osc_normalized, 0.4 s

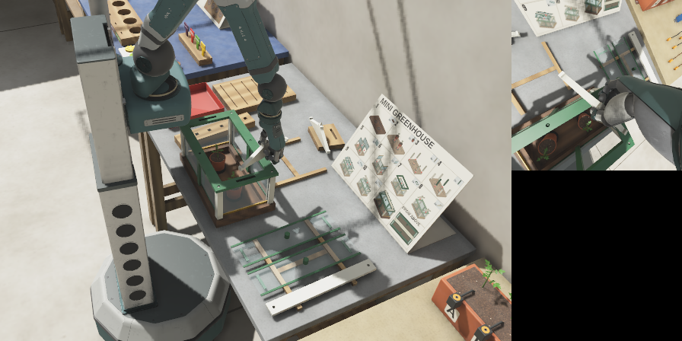R 326 -188 216, -29 54 -79, 37 -70 -61, 1, tips 17 51 119, 23 65 94, 5 68 99. Base. Camera -105 -1309 1233, 26 69 -68, 95 -31 5

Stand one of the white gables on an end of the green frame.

[-0.317, -0.239, 0.000, 0.003, 0.004, -0.414, 1.00, 0.000, 0.000, 0.000, 0.000, 0.000, 0.000, 0.000, 0.000, 0.000, 0.000, 0.000, 0.000]
